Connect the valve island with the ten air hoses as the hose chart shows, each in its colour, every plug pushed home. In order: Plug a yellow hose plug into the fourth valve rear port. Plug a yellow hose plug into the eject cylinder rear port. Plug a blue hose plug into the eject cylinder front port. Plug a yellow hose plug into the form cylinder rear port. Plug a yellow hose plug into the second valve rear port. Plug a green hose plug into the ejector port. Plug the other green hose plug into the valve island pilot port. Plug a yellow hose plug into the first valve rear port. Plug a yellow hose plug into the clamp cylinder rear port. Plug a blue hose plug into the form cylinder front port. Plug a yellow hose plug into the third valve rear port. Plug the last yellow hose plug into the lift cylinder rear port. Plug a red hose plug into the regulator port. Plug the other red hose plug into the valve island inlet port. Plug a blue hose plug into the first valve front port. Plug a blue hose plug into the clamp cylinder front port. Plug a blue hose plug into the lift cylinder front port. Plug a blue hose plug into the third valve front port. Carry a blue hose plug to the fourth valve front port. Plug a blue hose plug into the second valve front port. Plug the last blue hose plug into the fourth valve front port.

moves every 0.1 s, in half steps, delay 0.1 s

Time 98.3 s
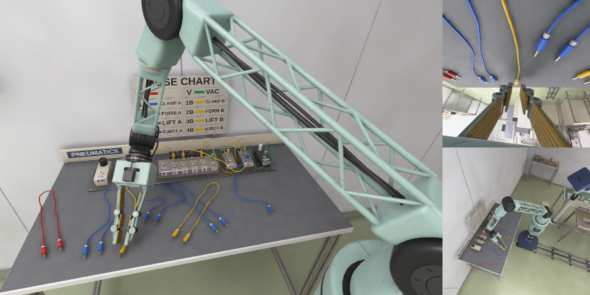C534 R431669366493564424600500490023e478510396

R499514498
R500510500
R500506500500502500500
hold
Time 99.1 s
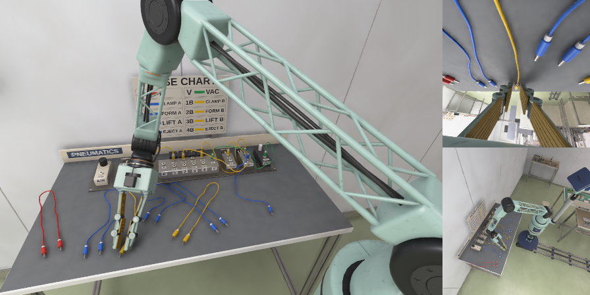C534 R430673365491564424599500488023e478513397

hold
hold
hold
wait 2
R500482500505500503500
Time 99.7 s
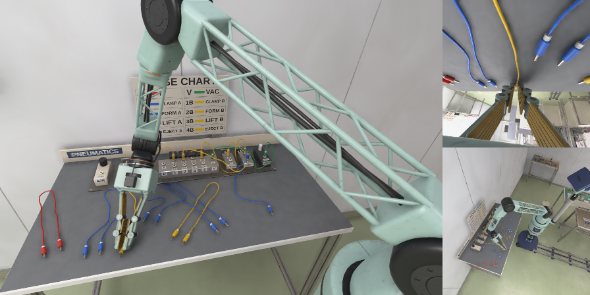C534 R430673365491564424599500488012e478512397

R500460502513500507500
R501438506524500512500
R499430512529500515500
R499426522533500516500
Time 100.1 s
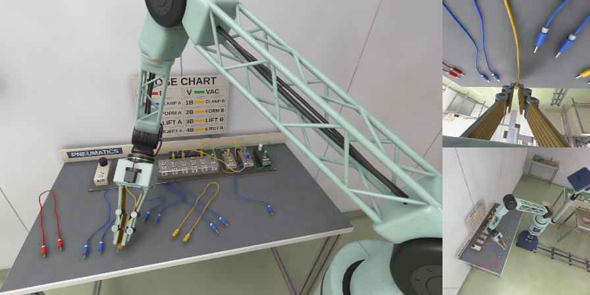C534 R430666366486570430599507488012e482500392

R496430534534500514500
R496438544534500514500
R495446556534502514500
R497458567534504512500
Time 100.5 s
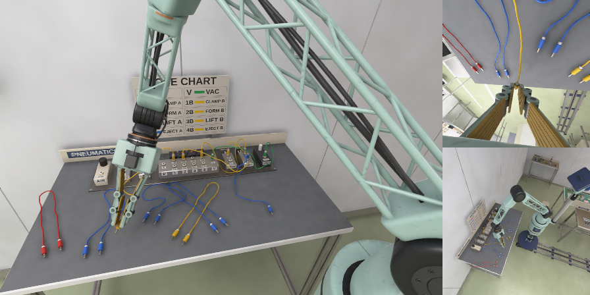C534 R430650373476583449597523491012e494476381

R495468575537504511500
R493478581537504509500
R494482585539504507500
R493486589540502503500
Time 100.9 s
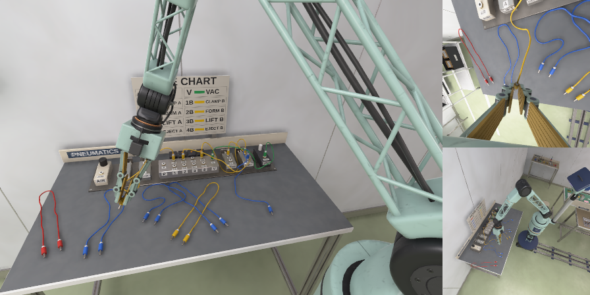C534 R428643389466590471594534496012e502465375

R493488589541504501500
R492490588543504502500
R491488590543502500500
R493486591542502497500
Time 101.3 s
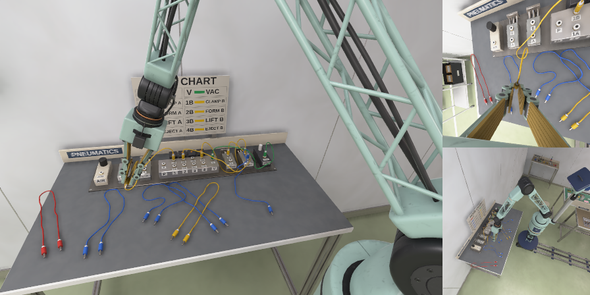C534 R427640408463593497593537505012e506460372

R493490591540504497500
R494490585538504495500
R494490579536504494500
R492494578537504492500
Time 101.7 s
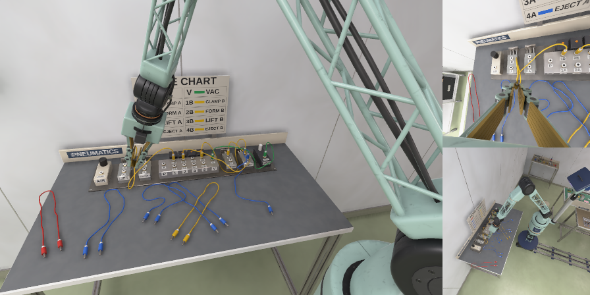C534 R426637428464591523593533514012e505460370

R488500587537504490500
R494522585537504484500
R491538584537502482500
R491556566536502480500
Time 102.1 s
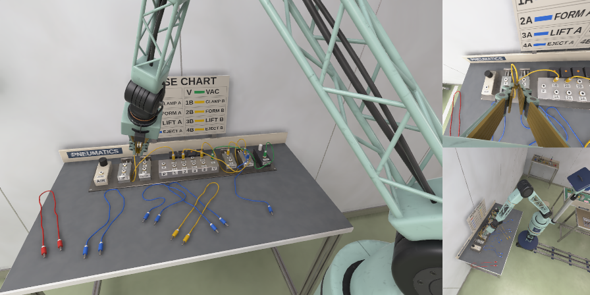C534 R425638446471585544596522520012e498466371

R493566539532500479500
R496562518525500483500
R497544505517500490500
R498526500508500494500
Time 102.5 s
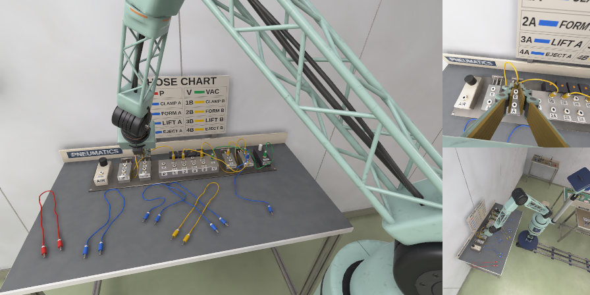C534 R424650456483578561597504523012e485480374

R500516498503500497500
R500512500
R498506500
hold
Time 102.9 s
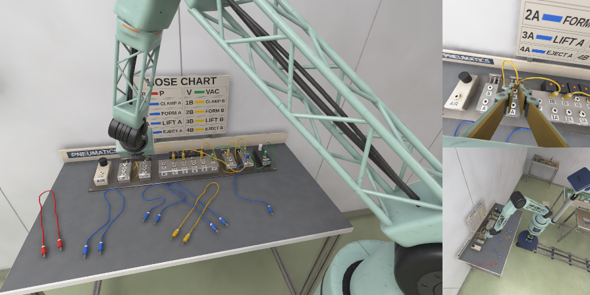C534 R424654456485575564597500523012e481485374

hold
hold
R500508500
R498514500
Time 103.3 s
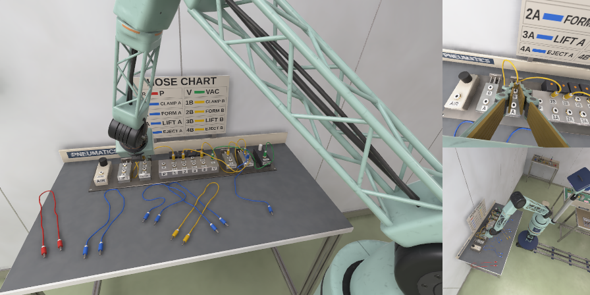C534 R423655456485576564597500523012e480485374

R498520500
R500518498
R500512500
R500508500499498498500
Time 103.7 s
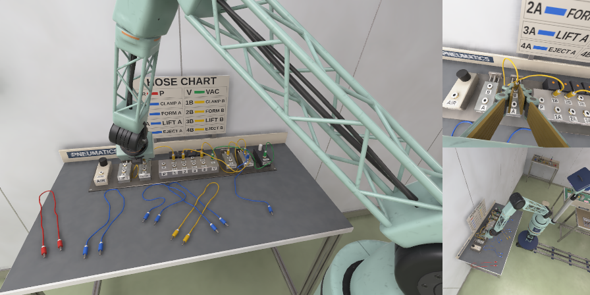C534 R423658456485575564597500523012e479487374

hold
hold
R500508500500500502500
R500516500
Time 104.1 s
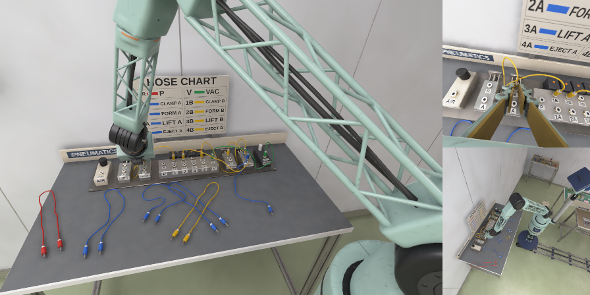C534 R423658456485576564597500523012e479488375

R500522500
R500522500
hold
hold
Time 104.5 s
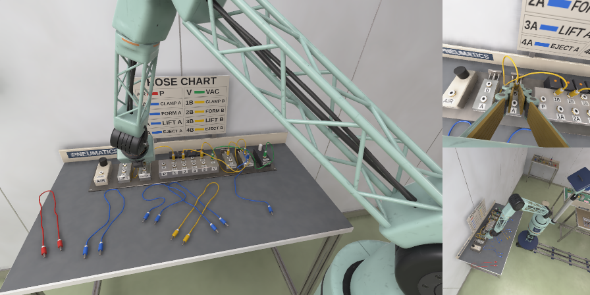C534 R423661456485575565597500523012e477490375

R500504500
R500498500
hold
hold
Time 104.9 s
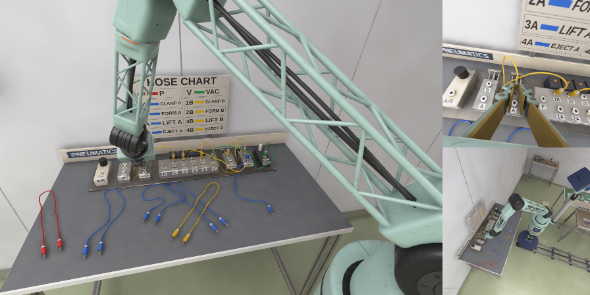C534 R423661456485576563597500523012e478490375

R500498500500500500514
R500498500500500498510
hold
R500498500500500500500
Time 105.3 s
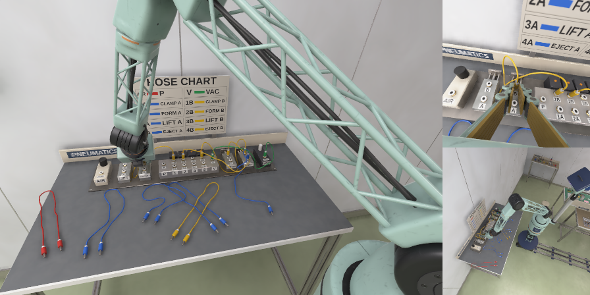C534 R423661456485576564597500523012e478490375

hold
hold
hold
hold
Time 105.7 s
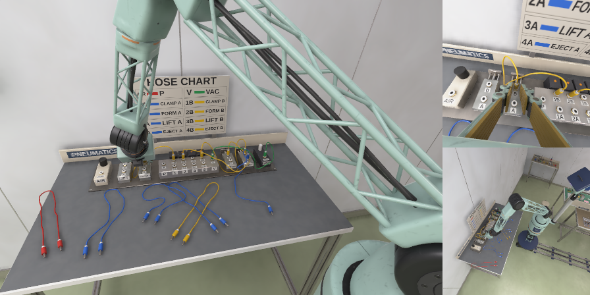C534 R423661456485576563597500523022e478489375

R502492490
R504474476498496501500
R506446466490492506500
R508422467481488512500
R509406471474484514500
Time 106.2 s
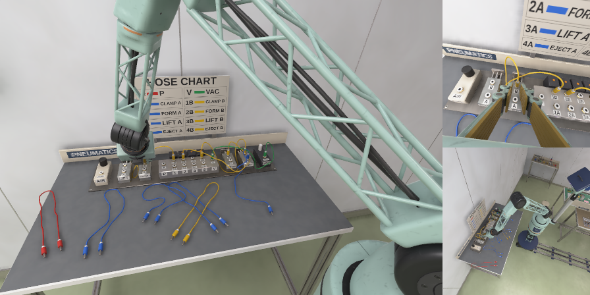C534 R424655452482577561597502526022e482483373

R510396476472482516500
R523410471468482513500
R550442454464484504500
R569478444464484498500
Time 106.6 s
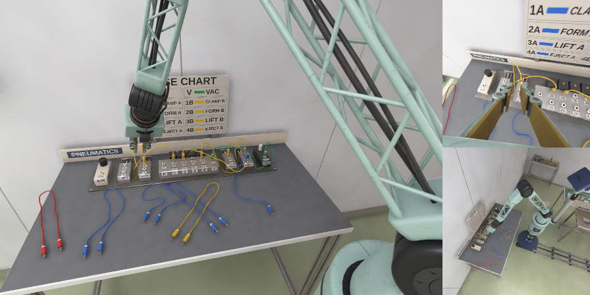C534 R427634445467584543592518536022e503462371

R576508440463484493500
R582530439459486490523
R584536442460488486500
R582534441460488485500
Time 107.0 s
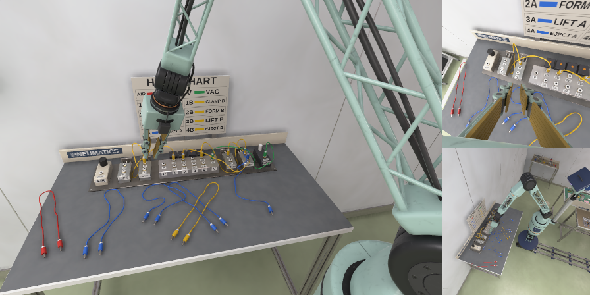C534 R443633432467593517589524540022e516455374

R578532440463486483500
R575532444463486481500
R574530446464486479500
R572528447464486477500
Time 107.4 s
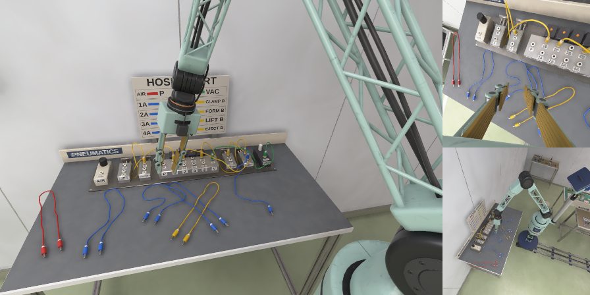C534 R460640420478597491587524542045e520457382

R570526449465486475500
R565528450467486474500
R562526453470486472500
R562524453472484471500
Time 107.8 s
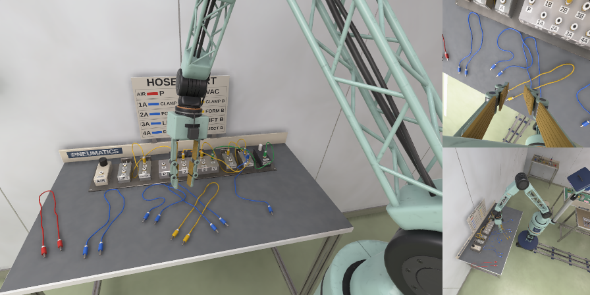C534 R475646408495594467587520546045e518464390

R560524456474484471500
R555528459474484471500
R552532463474484469500
R545540467477484468500
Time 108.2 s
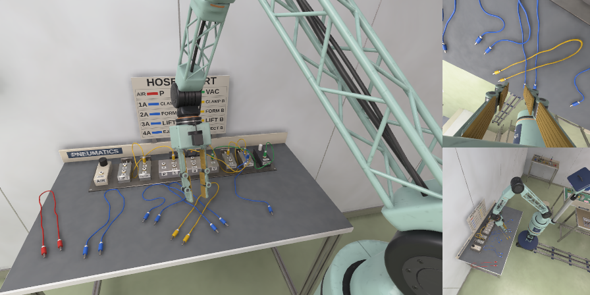C534 R487650400515587453585514551045e511475397

R537548472477482468500
R525548479480482471500
R515544489487484476500
R507532496492488484500
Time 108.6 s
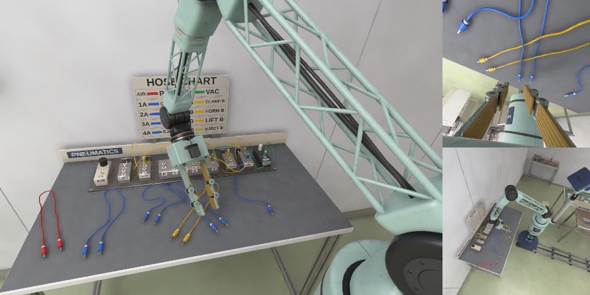C534 R496660393541571442579504561045e497494403

R502520499496494491500
R500512500499496496500
hold
R500502498500500500500
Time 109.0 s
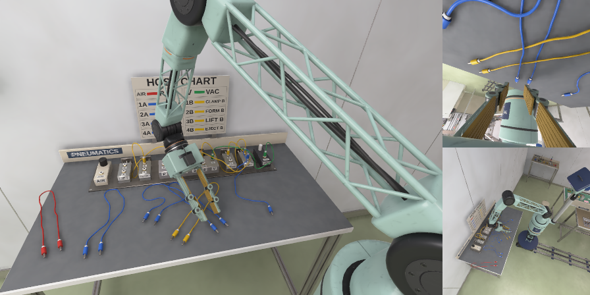C534 R497664393550564442576500565045e491504405

hold
R500500500
R503508495503500503478
R514522483507502506500
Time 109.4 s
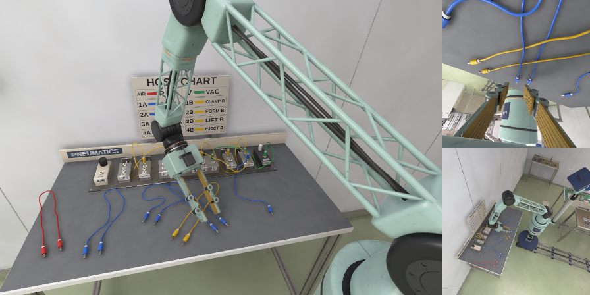C534 R497665392550564442576500565045e491504405

R518530477508502508500
R514532485506502508500
R506524493505500505500
R502516499
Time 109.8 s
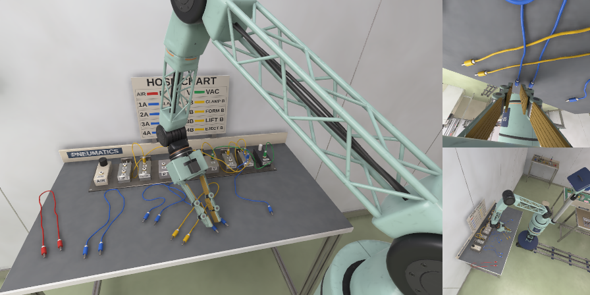C534 R500671389547569444576500564023e491503405

R500508500502500500500
hold
hold
R500500500500500500477
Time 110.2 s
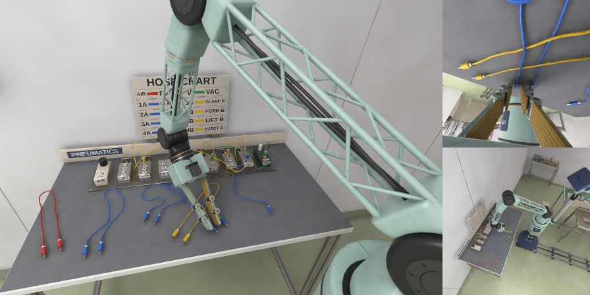C534 R501673389546570445576500565023e491504405

hold
R500502500
hold
hold
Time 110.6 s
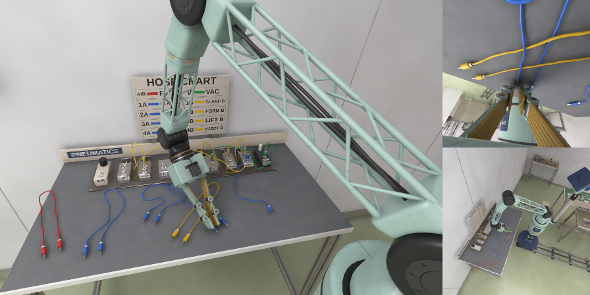C534 R501673389546570445576500565012e491504405

hold
R500484500505502505500
R500466500512502511500
R501448502519504517500
R500440508524506520500
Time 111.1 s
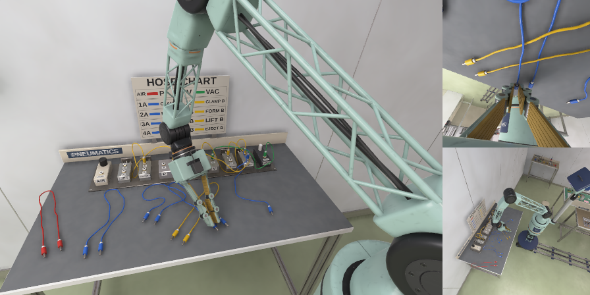C534 R501668389542575449577501564012e494497403

R503436515526506520500
R505438522526508522500
R507442530526510520500
R510446537526510520500
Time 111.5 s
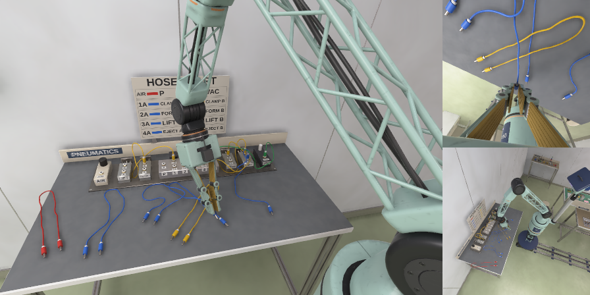C534 R501655392525590463581502559012e508473392

R510454544526510519500
R513462550526512519500
R515468559527514517500
R516474563529514517500
